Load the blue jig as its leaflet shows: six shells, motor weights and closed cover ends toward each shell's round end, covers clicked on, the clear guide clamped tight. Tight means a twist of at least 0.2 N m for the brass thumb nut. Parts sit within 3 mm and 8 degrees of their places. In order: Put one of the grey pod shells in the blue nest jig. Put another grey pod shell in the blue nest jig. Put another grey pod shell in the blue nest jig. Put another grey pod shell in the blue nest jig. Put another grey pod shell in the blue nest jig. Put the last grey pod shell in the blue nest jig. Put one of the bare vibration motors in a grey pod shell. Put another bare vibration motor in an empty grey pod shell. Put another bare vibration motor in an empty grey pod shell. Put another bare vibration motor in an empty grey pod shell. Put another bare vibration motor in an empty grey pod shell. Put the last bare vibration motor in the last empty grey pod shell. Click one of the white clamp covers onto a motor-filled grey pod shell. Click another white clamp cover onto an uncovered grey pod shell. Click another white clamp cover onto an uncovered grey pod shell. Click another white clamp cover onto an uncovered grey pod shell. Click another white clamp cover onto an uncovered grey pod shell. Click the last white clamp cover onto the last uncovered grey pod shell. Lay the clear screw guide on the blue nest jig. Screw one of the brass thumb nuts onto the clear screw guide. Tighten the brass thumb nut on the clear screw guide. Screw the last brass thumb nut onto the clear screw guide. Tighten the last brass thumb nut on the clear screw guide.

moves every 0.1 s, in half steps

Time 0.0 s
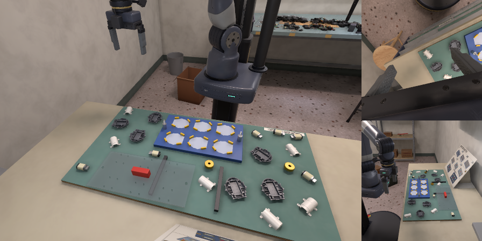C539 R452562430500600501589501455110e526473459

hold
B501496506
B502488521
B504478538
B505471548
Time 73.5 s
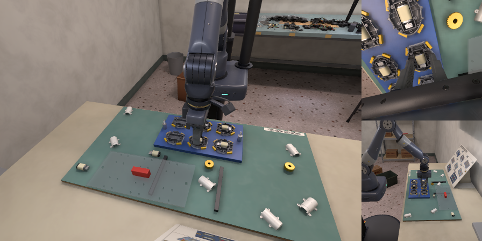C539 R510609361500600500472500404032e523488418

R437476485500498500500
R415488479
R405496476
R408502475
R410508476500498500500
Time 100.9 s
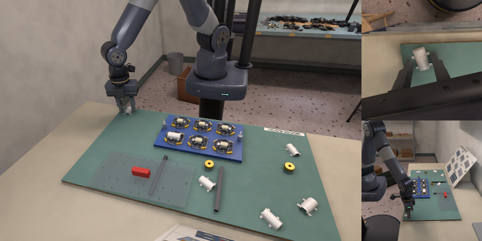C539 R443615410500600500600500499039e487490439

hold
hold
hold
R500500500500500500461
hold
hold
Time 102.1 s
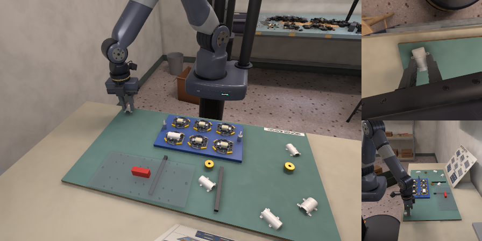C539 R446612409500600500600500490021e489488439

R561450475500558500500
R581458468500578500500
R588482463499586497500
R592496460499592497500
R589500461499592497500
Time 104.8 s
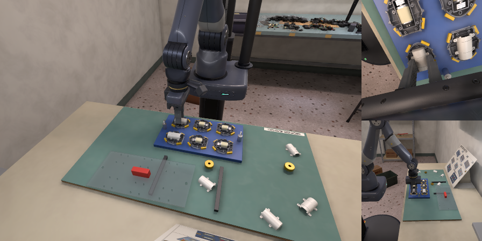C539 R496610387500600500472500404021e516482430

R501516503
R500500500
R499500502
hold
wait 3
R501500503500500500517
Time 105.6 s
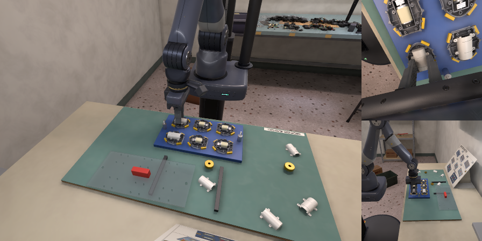C539 R496610387500600500472500404021e516482430

hold
hold
hold
hold
R500484500
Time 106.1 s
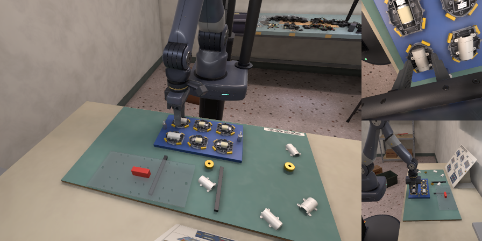C539 R496610387500600500472500404038e516482430

R500468496
R508466474500506500500
R516474444500514500500
R525488415500520500500
R531496393501526498500
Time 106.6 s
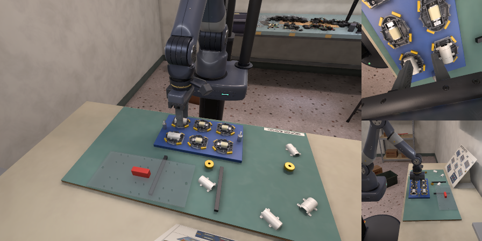C539 R499604375499600500463500407038e519482428

R534498384501528498500
R532500383498528499500
R533500381498528499500
R534500384498528499500
R534506388498526499500
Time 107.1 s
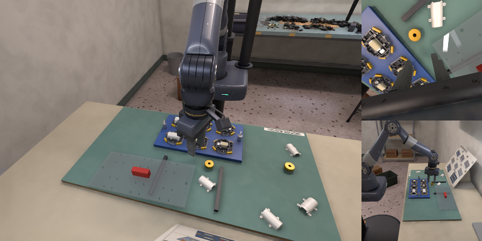C539 R507604346500600501441501419038e522495409

R531514393498524499500
R521522422500518500500
R511530456499510502500
R504520481497504501500
R500506496
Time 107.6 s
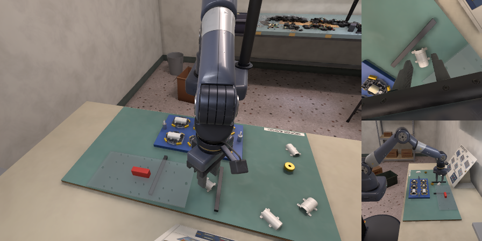C539 R514610324500600501429500430038e524508397

hold
hold
hold
hold
R499512502500502500500
R497524501
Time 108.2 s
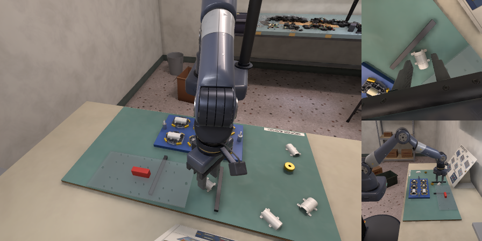C539 R514612324500600500428500431038e524509396

R497524501
R499518502
R501510503
hold
R499498502
hold
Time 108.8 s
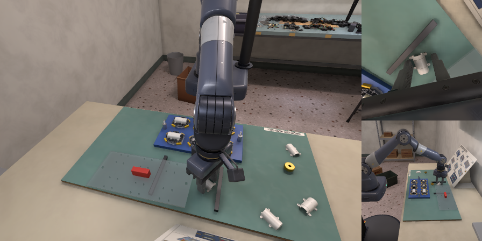C539 R513615324500600500428500431038e524511395

R499498502498500499461
hold
R499498502500500500500
hold
hold
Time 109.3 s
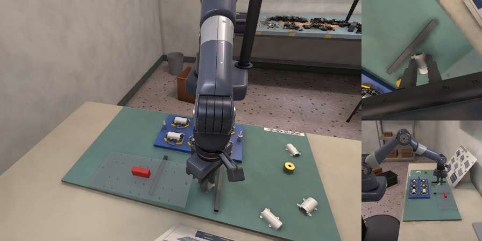C539 R513615324500600500428500431021e524511395

hold
R500496504
R499480513500496500500
R499462527500490500500
R497450554500478500500
R495450582500468500500
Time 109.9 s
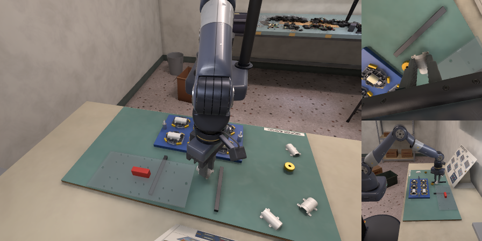C539 R513609330500600500435500424021e524503401

R495468598500462500500
R495490601500460500500
R494500600500460500500
R493500593502464501500
R496506567502474501500
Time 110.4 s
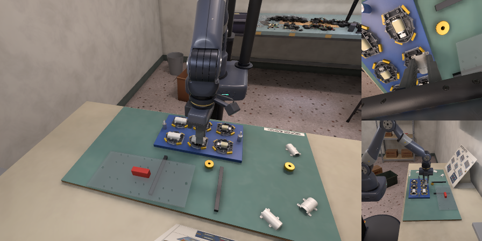C539 R512605358500600500468499405021e524488417

R500510537500486500500
R499508513500494500500
hold
R499498502
hold
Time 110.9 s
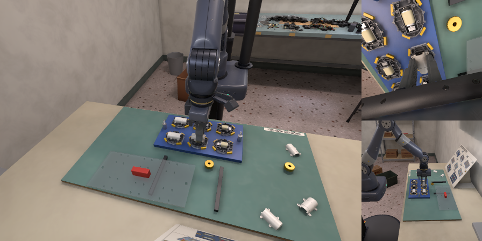C539 R512606361500600500472500404021e524487419

hold
R499502502
R499504502500502500500
R499506502
R499508502
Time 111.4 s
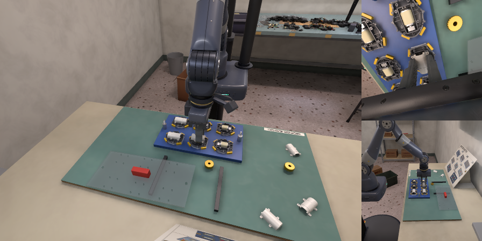C539 R512608361500600500472500404021e524487418

R499508502
R499508502
R499510502
R499510502
R499510502
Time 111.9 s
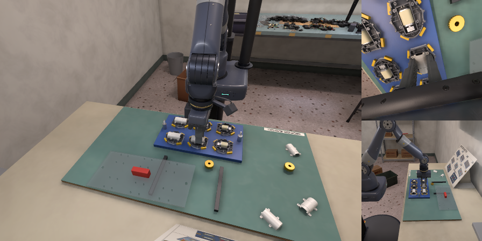C539 R512609361500600499472499404021e524488417

R499514502
R501516503
R500500500
R499500502
hold
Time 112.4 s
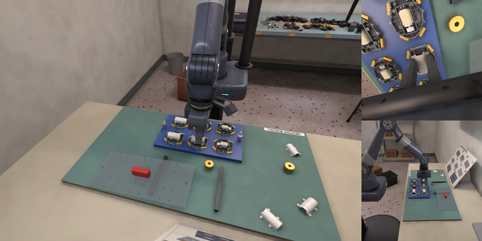C539 R512610361500600500472500404021e524488417

hold
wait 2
R499500502500500500518
hold
R501500503
hold
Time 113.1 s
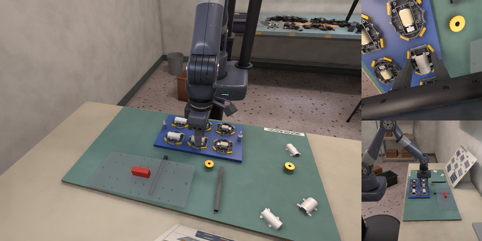C539 R512610361500600500472500404039e524488417

R499498502
R499492502
R499484502
R504478493500502500500
R510474483500506500500
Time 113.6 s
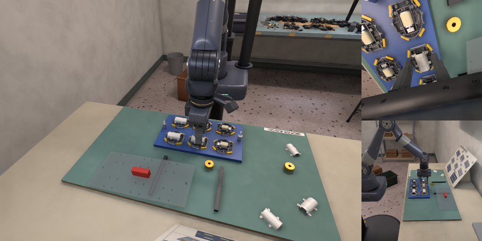C539 R512606360500600500470500405039e524487418

R527478458500514500500
R544490431501522498500
R556500410501530498500
R560500398500534500500
R560500398500532500500
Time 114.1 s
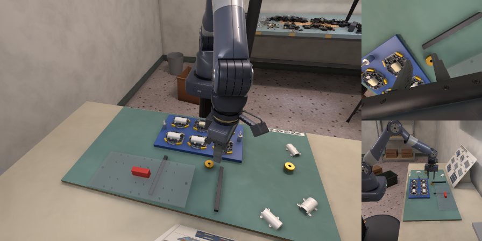C539 R526604337500600500447500415039e530495408

R561500401498532499500
R561500401498534499500
R562500399500534500500
R558508402500532500500
R554520406498528499500
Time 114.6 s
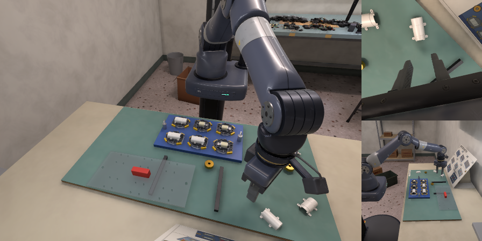C539 R541605312500600501425500433039e538516391

R542522430498522499500
R525518461498514499500
R510508483
hold
hold
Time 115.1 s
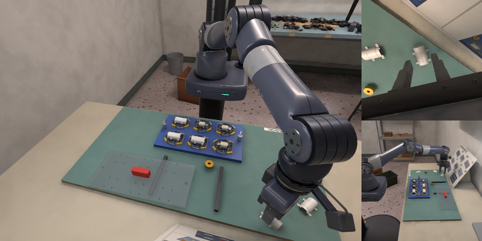C539 R547610301500600501418501443039e541532384

hold
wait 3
R497496501
hold
hold
R500512504500502500500
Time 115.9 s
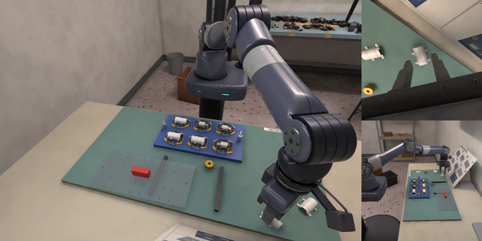C539 R547610301500600500418500443039e541532384

R499524506
R499526506
R498520503
R499510502
hold
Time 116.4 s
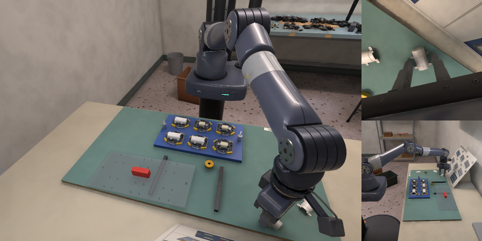C539 R547615302500600501418500443039e541534383

hold
R499498502498500499461
hold
hold
hold
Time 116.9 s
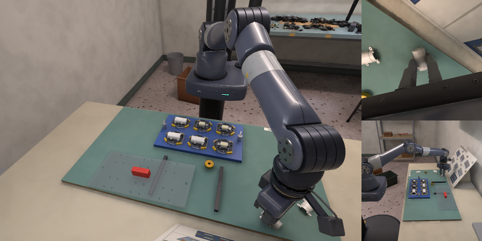C539 R547615302501600500418500443021e541534383

hold
hold
R498496503
R500478504
R499458511499498502500
R493434537499492502500
